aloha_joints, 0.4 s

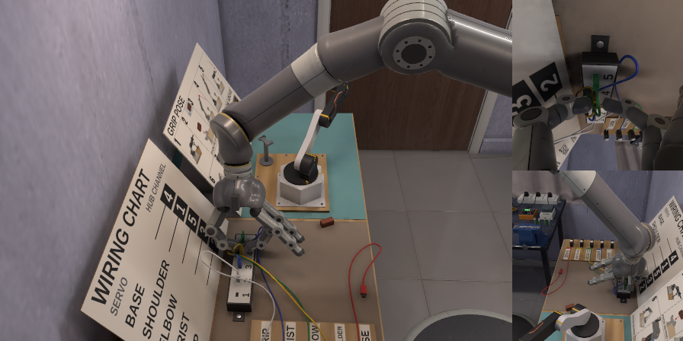R joints -18 64 -11 71 20 68 130, 672 240 47, -17 35 -92, -93 -35 4, 14, tips 0 -20 157, 30 124 157, 0 17 160, -30 124 157. Torso joints 872. Camera 321 830 888, 34 -66 -66, -91 -42 -5
[-0.323, 1.112, -0.186, 1.233, 0.346, 1.193, 2.267, 0.09, 0.000, -0.020, 0.157, 0.030, 0.124, 0.157, 0.000, 0.017, 0.160, -0.030, 0.124, 0.157, 0.872]

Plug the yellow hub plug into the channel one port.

[-0.324, 1.125, -0.186, 1.215, 0.345, 1.197, 2.271, 0.04, 0.000, -0.019, 0.158, 0.030, 0.125, 0.157, 0.000, 0.010, 0.160, -0.030, 0.125, 0.157, 0.872]
